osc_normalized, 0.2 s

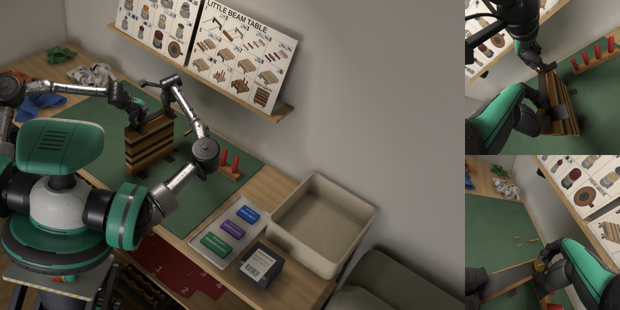R 655 -133 1081, 0 1 -100, 98 22 1, 17, tips 16 33 123, 24 68 125, 6 62 123, -10 43 56, -22 42 51. L 525 -59 1081, 1 0 -100, -97 23 -1, 14, tips 16 -33 123, 23 -57 123, 6 -67 125, -10 -43 56, -22 -42 51. Base. Camera -799 -521 2232, 74 5 -67, 19 -97 14

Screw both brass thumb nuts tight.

[0.003, -0.002, 0.000, 0.000, 0.000, 0.000, 0.93, -0.051, -0.145, 0.057, 0.022, 0.119, 0.039, 0.001, 0.047, 0.028, 0.000, 0.000, 0.000, 0.000, 0.000, 0.000, 0.000, 0.000, 0.000, 0.000, 0.000, 0.000, 0.99, 0.019, 0.155, 0.062, 0.003, -0.029, 0.008, 0.001, -0.103, 0.046, 0.000, 0.000, 0.000, 0.000, 0.000, 0.000, 0.000, 0.000, 0.000]
